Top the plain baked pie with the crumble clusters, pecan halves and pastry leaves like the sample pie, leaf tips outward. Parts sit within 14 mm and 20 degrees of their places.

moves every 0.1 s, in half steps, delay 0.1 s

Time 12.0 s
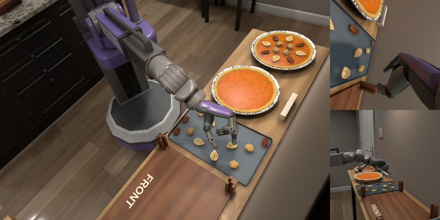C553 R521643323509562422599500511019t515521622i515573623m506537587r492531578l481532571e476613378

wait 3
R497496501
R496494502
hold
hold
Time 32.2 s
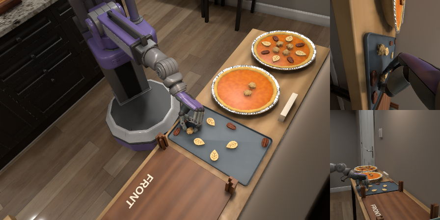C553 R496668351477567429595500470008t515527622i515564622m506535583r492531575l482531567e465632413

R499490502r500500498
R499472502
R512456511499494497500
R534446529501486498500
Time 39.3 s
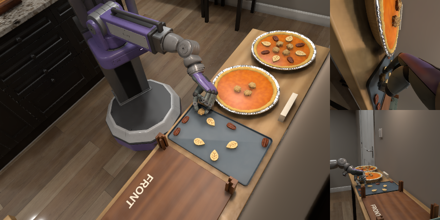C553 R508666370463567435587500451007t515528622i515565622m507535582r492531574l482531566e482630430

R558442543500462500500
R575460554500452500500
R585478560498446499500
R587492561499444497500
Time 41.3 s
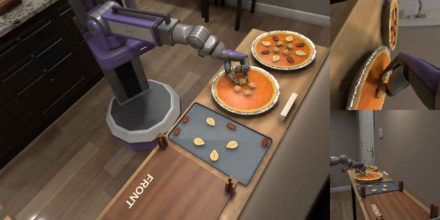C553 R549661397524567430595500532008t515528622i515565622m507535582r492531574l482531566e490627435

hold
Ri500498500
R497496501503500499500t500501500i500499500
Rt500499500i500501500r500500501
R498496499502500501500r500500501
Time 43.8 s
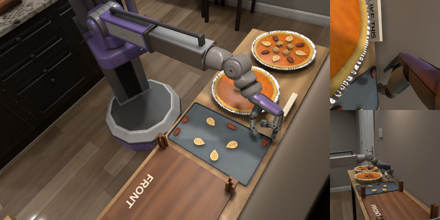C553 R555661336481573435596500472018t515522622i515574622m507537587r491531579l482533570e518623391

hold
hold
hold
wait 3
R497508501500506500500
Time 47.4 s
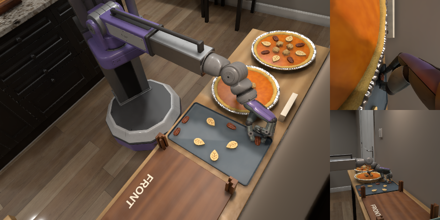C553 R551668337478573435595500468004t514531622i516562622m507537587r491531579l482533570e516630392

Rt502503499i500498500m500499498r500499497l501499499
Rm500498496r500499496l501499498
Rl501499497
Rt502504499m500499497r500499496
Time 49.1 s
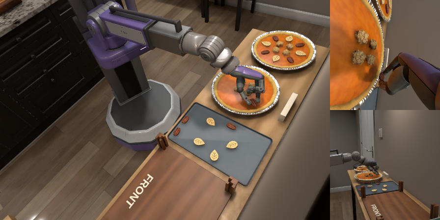C553 R552656369513573433598500519002t514532622i516562622m507535581r492530574l483531566e500620411

R497498510502494501500
R497498501502498501500
R498498499
R498500499
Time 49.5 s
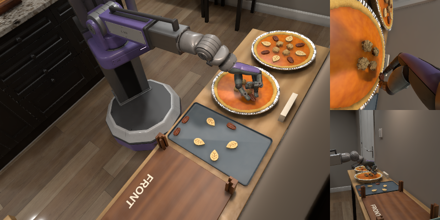C553 R552656372517573434597500526002t514532622i516562622m507535581r492530574l483531566e498619412

R497512501
R497524501
R497524501
R497518501
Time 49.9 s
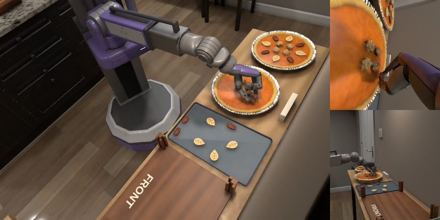C553 R552659372517573434597500526002t514532622i516562622m507535581r492530574l483531566e498622412

R497510501
hold
hold
hold
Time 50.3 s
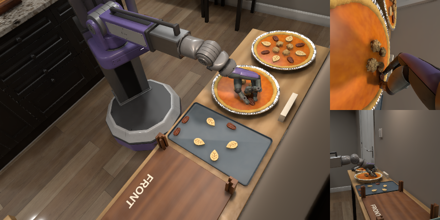C553 R552662373517573434597500526002t514532622i516562622m507535581r492530574l483531566e498624412

Rt500502500i500498500r500500499
R498496499t499500500i500499500r500500501
R498496499503500499500t500499500i500501500r499500500
Rr500500499
R496496500502500501500t500499500i500501500r500500499
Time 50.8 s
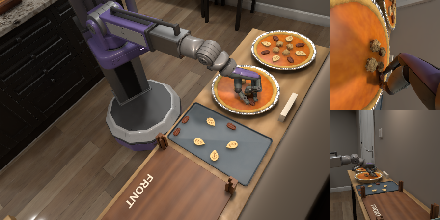C553 R552661372517574435597500526003t513531622i516563622m507535581r492530574l483531566e498624412

R496494500502500501500t500499500i500501500
R496484500502502501500i500501500
R491474499500504500500t501497500i500503500m500500502r500500501l500500501
R463474497498516499500t501496500i499504501m500501503r500501502l500501502
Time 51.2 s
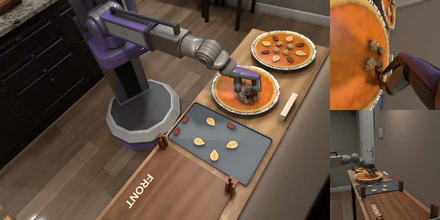C553 R552660372516575436597500525004t513530622i516564622m507535581r492530574l483531566e498622411

R432480493498530499500i499504501r500501503
R406488490497540501500t501498500m500501503l500501502
R393494489496548500500m499501503l500501502
R387498488496552500500l500500503
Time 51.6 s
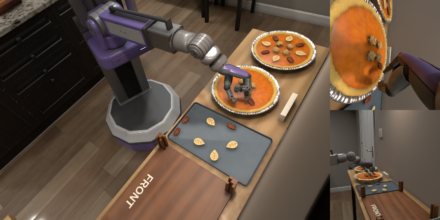C553 R539656370504574433600500506011t514526622i515569623m507536584r492531577l482532568e491620416

R386498485495552501500l500500502
R384500484494552503500
R386500485494552503500
R395506486496550502500
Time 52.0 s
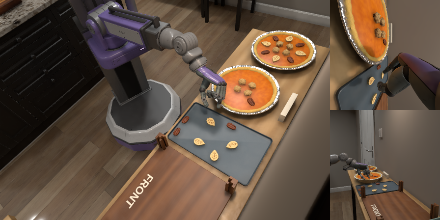C553 R514656367479572434595500469011t515526622i515569623m506536586r492531578l482532570e479621423

R408514487496544502500
R434522490498530503500
R459526495498518503500
R482518499
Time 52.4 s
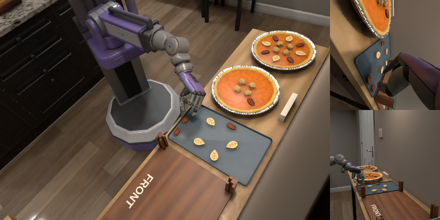C553 R495659364459570442582499442011t515526622i515569623m506536587r492531578l482532570e473624425

hold
hold
hold
hold
R498512499500508500500t500501500i500499500
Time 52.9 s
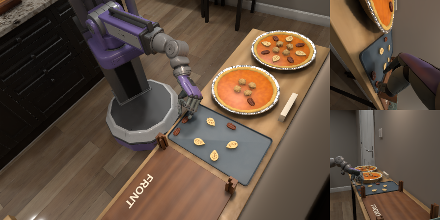C553 R493661364457569443580500440011t515526622i515569623m506536587r492531578l482532570e473626425

R499524497500514500500
R501524498
R500518500t500501500
R501508498
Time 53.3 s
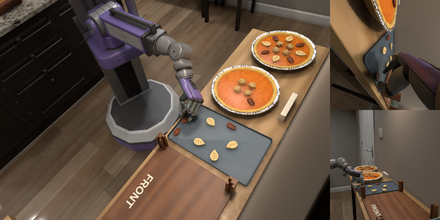C553 R493665363453569445576500435010t515527622i515568623m506536587r492531578l482532570e476629424

R504502493
R509498489
R513498485
R515498486
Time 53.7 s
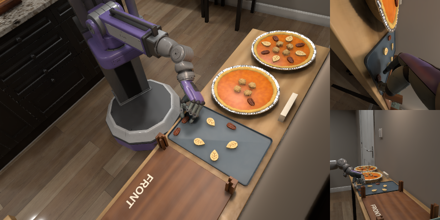C553 R494667362453569445576500435010t515528622i515568623m506536587r492531578l482532570e477630423

R511500488
hold
R497502501
R495508504
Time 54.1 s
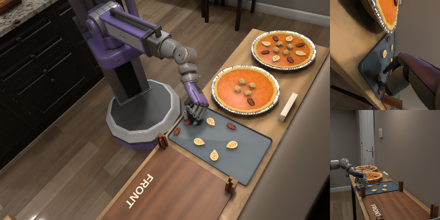C553 R497667360453569445576500435010t515528622i515568623m506536587r492531578l482532570e480630421

R494510503
R495506504
hold
R497500501
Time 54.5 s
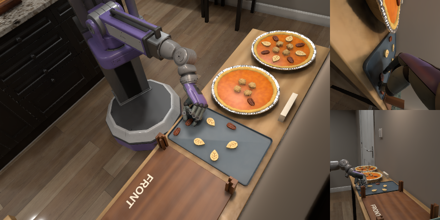C553 R496668360453569445576500435009t514528622i515568623m506536587r492531578l482532570e479632421

hold
Rt501501500i500497500
Rt501505500i501494499
hold
Rt501505500
Rt501500500i499505501
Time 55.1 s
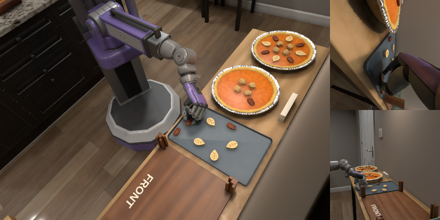C553 R496669361453569445576500435004t514531622i516563622m506536587r492531578l482532570e479632422

Rt502503499i500502500m500499499r500500498l500500499
Ri500501500m501499497r500499497l501500498
Rt502503499m501498496r500499496l501500498
Rl501500498
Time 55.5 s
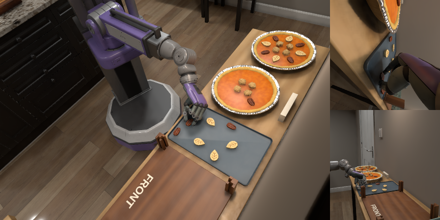C553 R496669361453569445576500435003t514532622i516565622m506536586r492531577l482532569e479632421

Rm500499497r500499497
hold
hold
hold
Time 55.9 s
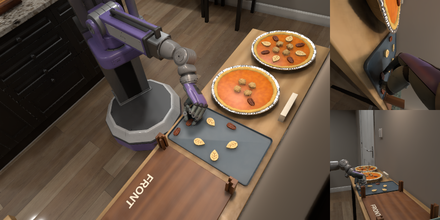C553 R496669361453569445576500435002t514533621i516565622m507535581r492530574l482532566e479632422

R498500499
Ri500499500l501500500
hold
R498500499
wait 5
R500484500
R502466504
R520450521500490500500t500501500
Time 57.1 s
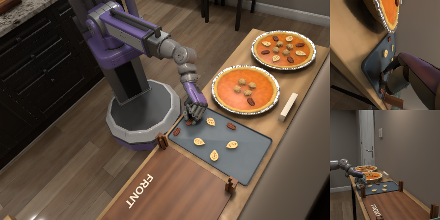C553 R497666361453569445576500435002t515533621i516565622m507534581r492530574l483531566e479631421

R540444539500480500500
R558456556500472500500
R568474567500466500500
R575488571500464500500
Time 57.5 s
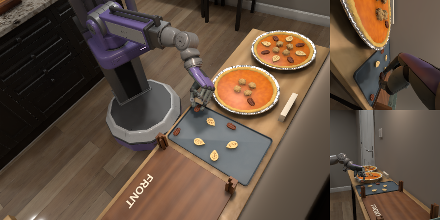C553 R507657370462569439585500448002t515533622i516565622m507534581r492530574l483531566e481623428

R577496572501464498500
R577500572501462498500t499501500
R576500573501462498500
R576500573501462498500
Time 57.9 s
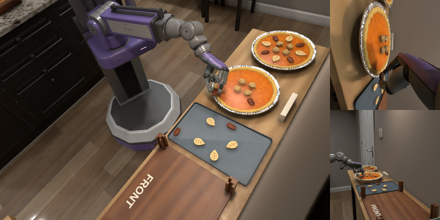C553 R524656386480569431596500473002t514533622i516565622m507534581r492530574l483531566e485622438

R575500571501462498500
R572500567501462498500
R569500565501466498500
R553500551500472500500
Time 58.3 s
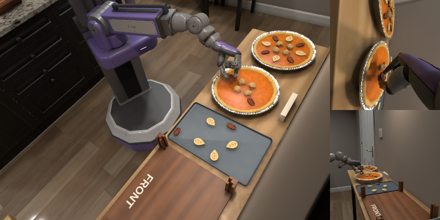C553 R540656401499569428600500499002t514533622i516565622m507534581r492530574l483531566e490622446

R537500535502480501500
R520500518503490499500
R506498506501496498500
hold
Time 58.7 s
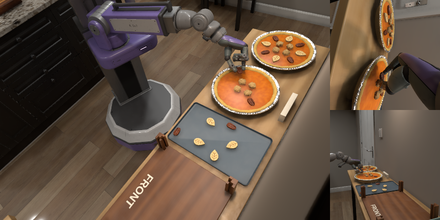C553 R548656408508570429599500511002t514533622i516565622m507534581r492530574l483531566e494622449

hold
R497514498
R498526499
R498524499
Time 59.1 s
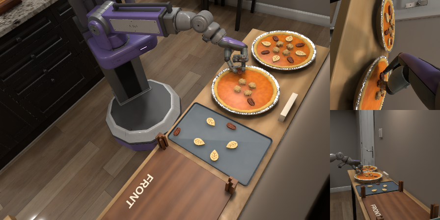C553 R548658408508569429599500511002t514533622i516565622m507534581r492530574l483531566e494623449

R497518501
hold
hold
R498498499
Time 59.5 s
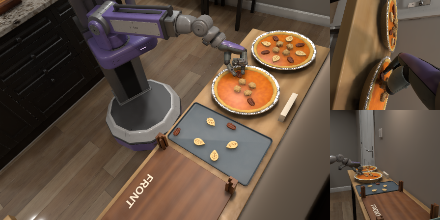C553 R548662408508569429599500511002t514533622i516565622m507534581r492530574l483531566e493626449

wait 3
R498498499503500499500t500499500i500501500r500500499
Rr500500499
R497496501503500499500t500498500i500502500r500500501
Rt500498500r499500500
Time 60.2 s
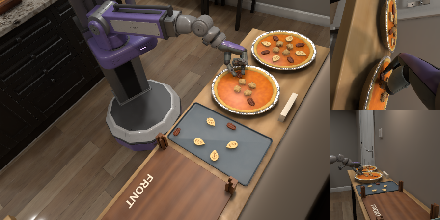C553 R548662408508570429599500511003t514532622i516566622m507535581r492530574l483531566e494626448

R498494499502500501500t501496500i500503500m500500502r500500501l500500502
R498484499502500501500t501495500m500501503r500501502
R493472496502502501500r500501502l500501502
R473468478500508500500m500501503r499501502l500501502
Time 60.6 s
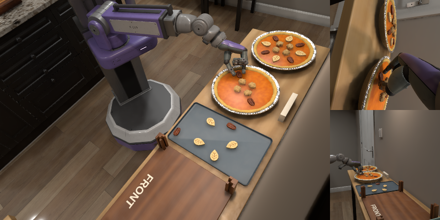C553 R548660408508571430599500511008t514529622i516568622m507535583r492530575l482531567e494624448

R450468458498516499500l500501502
R429480439498524499500m500501502
R417492427497530501500l500500502
R411498421497532501500
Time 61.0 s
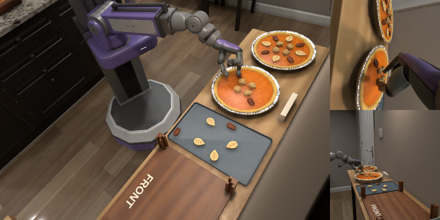C553 R538655399501571430600500501011t514527622i516569622m507536586r491531578l482532569e488620444

R410498423497532501500
R410498423496532500500
R410498423495532501500
R410498423496532502500
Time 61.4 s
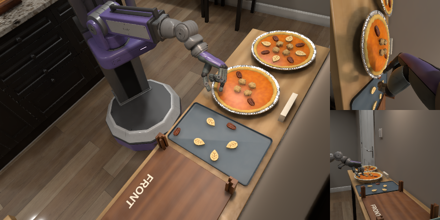C553 R519655382484570430597499478011t514526622i516569622m507536586r491531578l482532570e479620436

R410498423496532502500
R410500423496532502500
R410502423497532501500
R417512427497530501500
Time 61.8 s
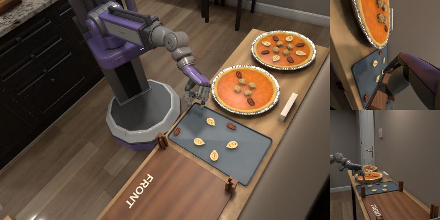C553 R500655365468568434590500456011t514526622i516569622m507536586r491531578l482532570e472621426

R429522439496524502500
R450532458498518503500
R473534478499510502500
R489522491
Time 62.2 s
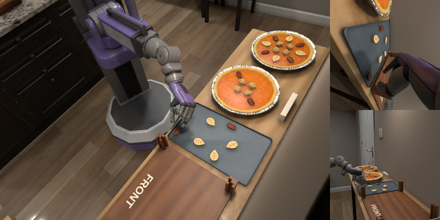C553 R486659352456567440581500441011t514526622i516569622m507536586r491531578l482532570e468625416

hold
hold
hold
R500512500500508500500t500501500i499501500
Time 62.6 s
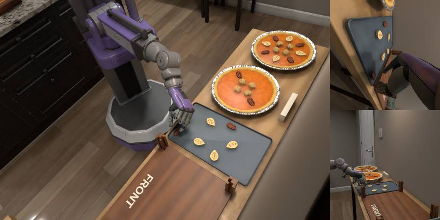C553 R484662351455567441580500440011t514526622i516569622m507536586r491531578l482532570e467627415

R500522500500514500500i499500500
R502522501500510500500
R500516500
R501508498500502500500i500499500
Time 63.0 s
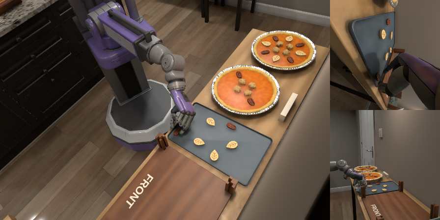C553 R485666351451567444575500434011t515527622i515569623m507536586r491531578l482532570e470630415

R503502495
R510500490
R512498486
R512498486t501503499i501501500m500499499r500500498l501500499
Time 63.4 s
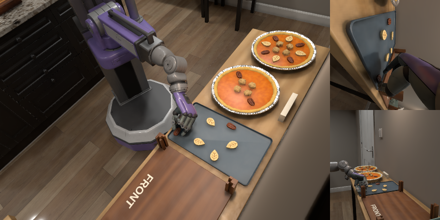C553 R486667350451567444575500434010t515527622i515568623m507536586r491531578l482532570e472631414

R509498489t501500500i500503500m499500500r501500500l500500501
R503502495i500499500
R497504501t500499501i500499501m500500501
R494506506t500499500i500499500
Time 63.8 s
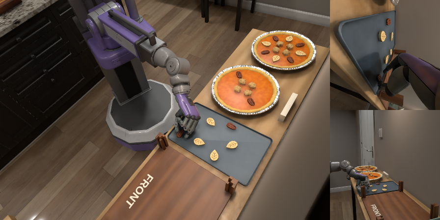C553 R488667348451567444575500434010t515528622i515569623m506536586r492531578l482532570e474631411

R494508506t500501500i500501500r499500500
Rt500500501i500499500
R497502501t501500501
hold
Rt502499500
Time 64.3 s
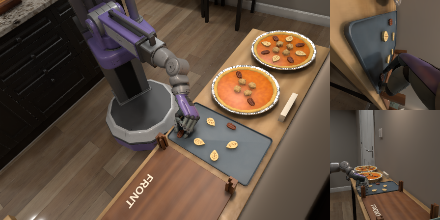C553 R488669349451567444575500434009t513528622i515568623m506536587r491531578l481532571e473633412

Rt502502500i500497500
Rt502505500i501494499
hold
Rt502505500
Rt502506500i499500500
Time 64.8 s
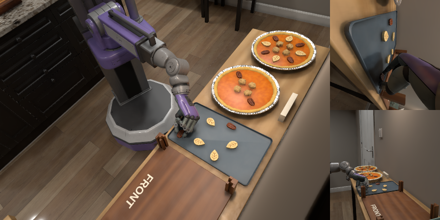C553 R488669349451567444575500434004t513531622i516564622m506536587r491531578l481532571e473633412

Rt502502499i500504500
Rt502503498i500502500m500499498r500499497l501500498
Rt502504499i500499500m500499497r500499496l501500497
Ri500499500m500499496
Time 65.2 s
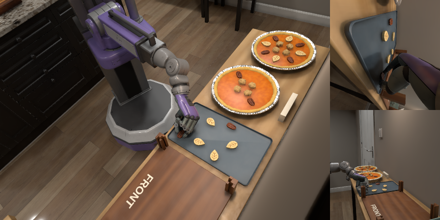C553 R488669349451567444575500434002t514533621i515566622m506536586r491531577l481532570e473633412

Rm500499497r500499497l501500498
Rm500499497r500500497
R498496499
R500480500500496500500
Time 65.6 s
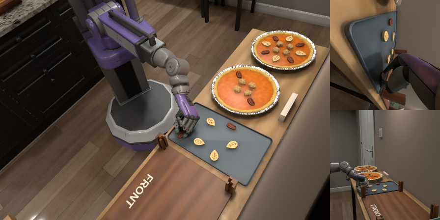C553 R488669349451567444575500434001t513534622i515566622m507535582r491530574l482531567e473633412

R502460504500492500500i500498500l501500500
R513450517501474498500t500501499
R524452530501454498500
R528462535498444499500t500502499l501500500
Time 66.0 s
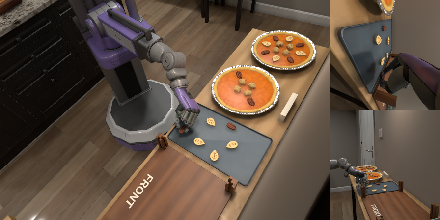C553 R490661351459567439583500445001t514535622i515566623m507534581r491531573l482531566e471627413

R530476536500440500500i500497500
R531488534500438500500
R532494532501438498500
R532496532501438498500
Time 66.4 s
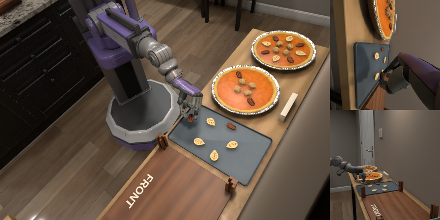C553 R498657358489567427599501485000t514534622i515565623m507534581r491531573l482531566e462623417

R532498532501438498500
R532498532501438498500
R533498531501440498500
R531500530501438498500
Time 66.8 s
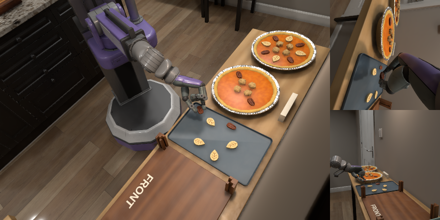C553 R506656366521567429595501530000t514534622i515565623m507534581r491531573l482531566e456622412

R531500530501438498500
R532500528501438498500
R535500527503438499500
R535500527503438499500
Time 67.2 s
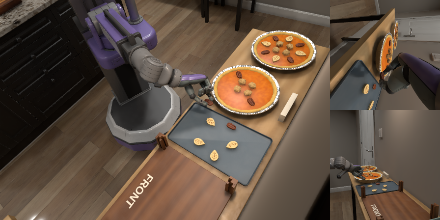C553 R514656373551567445573501568000t514534622i515565623m507534581r491531573l482531566e457622402

R535500527503438499500
R536500525502438501500
R538500526502438501500
R536500525502440501500
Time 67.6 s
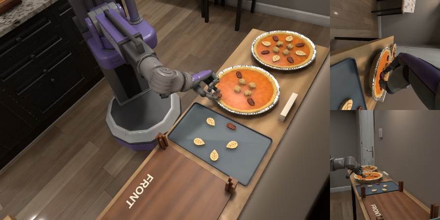C553 R523656379569567473536501593000t514534622i515565623m507534581r491531573l482531566e466622389

R535500523502442501500
R528500519503454499500
R520500514503468499500
R509498508500482500500
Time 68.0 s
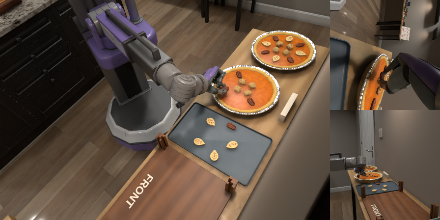C553 R530656385574567500500500600000t514534622i515565623m507534581r491531573l482531566e480622378

R502498504
R499498502
hold
R497500501
R497512501
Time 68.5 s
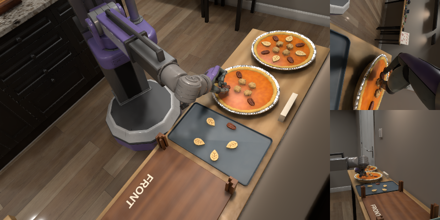C553 R531656386574567504494500600000t514534622i515565623m507534581r491531573l482531566e484622377

R498524499
R500524500
R499518502
hold
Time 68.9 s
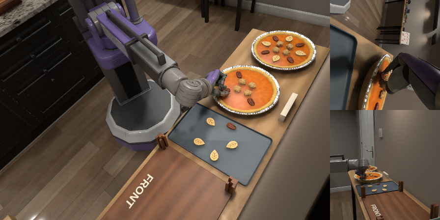C553 R531661386574567504495500600000t514534622i515565623m507534581r491531573l482531566e484626377

R497500501
hold
R497498501
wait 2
Rt500501500i500499500
R497496501499500502500t501500500i500499500r500501500l500501500
R497496501501500503500t500499500i500501500r500501500l500501500
